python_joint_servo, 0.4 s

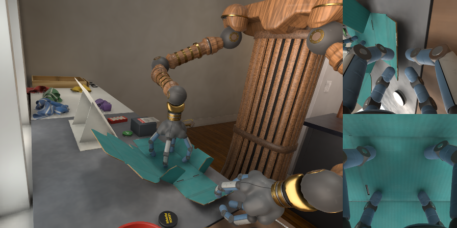R joints 32 64 -106 101 61 -81 30, 581 -36 881, 0 0 -100, 71 71 0, 120, tips 0 -70 179, 70 0 178, 0 70 179, -70 0 179. L joints 78 55 -101 88 104 -72 -43, 589 301 908, -1 -75 -66, -70 48 -53, 36, tips 0 28 179, 28 0 179, 0 -28 179, -28 0 179. Torso joints 476. Base. Camera 1061 598 1323, -57 -77 -29, -82 56 11
right.servo_j([0.565, 1.117, -1.846, 1.769, 1.061, -1.412, 0.522])
right.gripper.move(0.120)
right.move_thumb(0.000, -0.070, 0.179)
right.move_index(0.070, 0.000, 0.178)
right.move_middle(0.000, 0.070, 0.179)
right.move_ring(-0.070, 0.000, 0.179)
left.servo_j([1.368, 0.966, -1.759, 1.535, 1.822, -1.255, -0.746])
left.gripper.move(0.036)
left.move_thumb(0.000, 0.028, 0.179)
left.move_index(0.028, 0.000, 0.179)
left.move_middle(0.000, -0.028, 0.179)
left.move_ring(-0.028, 0.000, 0.179)
torso.move(0.476)
base.move(0.000, 0.000, 0.000)

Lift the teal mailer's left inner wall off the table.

right.servo_j([0.558, 1.108, -1.854, 1.752, 1.054, -1.405, 0.523])
right.move_index(0.067, 0.004, 0.179)
right.move_middle(-0.001, 0.070, 0.179)
right.move_ring(-0.063, 0.000, 0.179)
left.servo_j([1.343, 0.926, -1.780, 1.553, 1.769, -1.208, -0.703])
left.move_index(0.027, 0.000, 0.179)
torso.move(0.475)
